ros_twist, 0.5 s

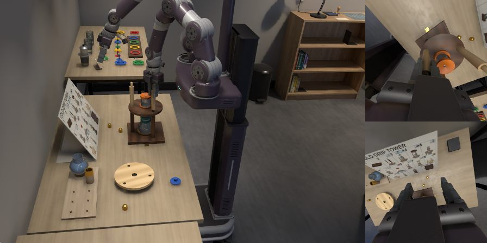R 517 -231 421, 34 -3 -94, -8 -100 0, 74. L 261 -66 287, -1 1 -100, 71 -70 -1, 21. Base. Camera 405 1521 1103, -16 -84 -52, -99 15 6

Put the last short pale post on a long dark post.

right_twist: {linear: {x: 0.000, y: 0.000, z: 0.000}, angular: {x: 0.00, y: 0.00, z: 0.00}}
right_gripper: {position: 0.074}
left_twist: {linear: {x: 0.000, y: 0.000, z: -0.028}, angular: {x: 0.00, y: 0.00, z: 0.00}}
left_gripper: {position: 0.012}
cmd_vel: {linear: {x: 0.000, y: 0.000}, angular: {z: 0.000}}
